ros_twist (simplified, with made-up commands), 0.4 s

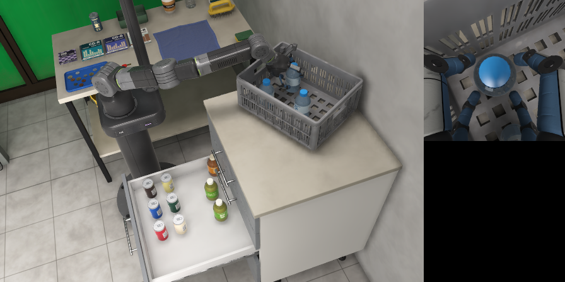R 290 736 515, -1 59 -81, 71 -57 -42, 81, tips 0 -48 146, 49 0 147, 0 49 147, -48 1 147. Camera 1464 132 1691, -63 12 -77, 30 95 -10

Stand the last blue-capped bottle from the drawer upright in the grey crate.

twist: {linear: {x: 0.001, y: 0.002, z: 0.015}, angular: {x: 0.02, y: -0.01, z: 0.00}}
gripper: {position: 0.091}
thumb: {thumb_x: 0.000, thumb_y: 0.000, thumb_z: 0.000}
index: {index_x: 0.000, index_y: 0.000, index_z: 0.000}
middle: {middle_x: 0.000, middle_y: 0.000, middle_z: 0.000}
ring: {ring_x: 0.001, ring_y: -0.003, ring_z: 0.000}
